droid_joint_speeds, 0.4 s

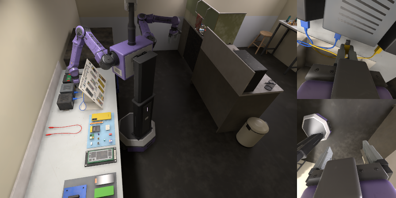R joints 112 20 -106 116 -146 107 8, 78 -613 326, 0 0 -100, 0 -100 0, 94. L joints 126 -1 -29 121 78 -29 -14, 358 404 71, 0 0 -100, 90 -43 0, 14. Torso joints 832. Base. Camera -898 846 1154, 46 -54 -71, -72 -69 6

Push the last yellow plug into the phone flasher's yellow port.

[0.00, 0.00, 0.00, 0.00, 0.00, 0.00, 0.00, 0.00, -0.12, 0.00, 0.07, -0.16, -0.06, 0.02, -0.17, 1.00, 0.000, 0.000, 0.000, 0.000]
